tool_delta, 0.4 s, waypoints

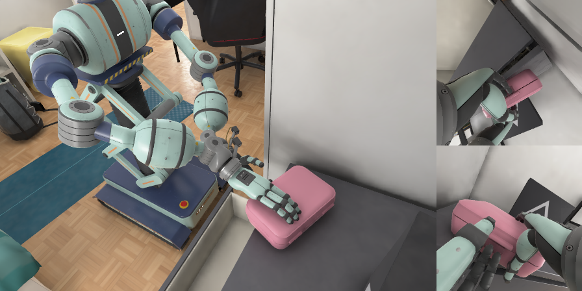R 77 639 401, 39 89 -24, 62 -45 -65, 96, tips -2 -6 120, 21 134 104, 4 139 104, -13 136 101. L 64 607 490, 57 -51 -64, -30 -86 42, 44, tips 15 -17 124, 21 -76 125, 4 -76 125, -12 -77 121. Camera 1385, -7 70 71, 99 10 0

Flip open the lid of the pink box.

R494485530511499498500t503537505i499480512m500469513r499480512 L499497510501500500499t500500500i500500500m500500500r500500500
